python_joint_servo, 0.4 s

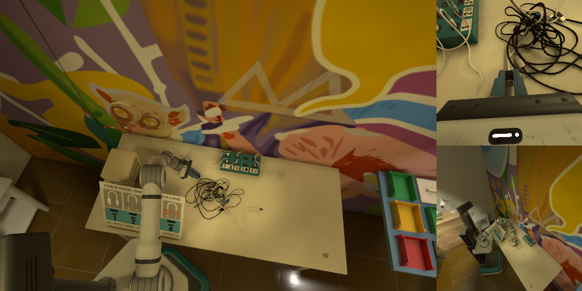R joints -39 67 81 -57 65 -35, 606 229 771, 33 -72 -62, -91 -42 0, 14. Torso joints 511. Base. Camera 173 -166 2194, 41 26 -87, 62 -78 6
arm.servo_j([-0.687, 1.169, 1.413, -0.994, 1.142, -0.604])
arm.gripper.move(0.014)
torso.move(0.511)
base.move(0.000, 0.000, 0.000)

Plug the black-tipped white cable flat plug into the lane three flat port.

arm.servo_j([-0.582, 0.879, 1.585, -0.683, 0.894, -0.924])
arm.gripper.move(0.000)
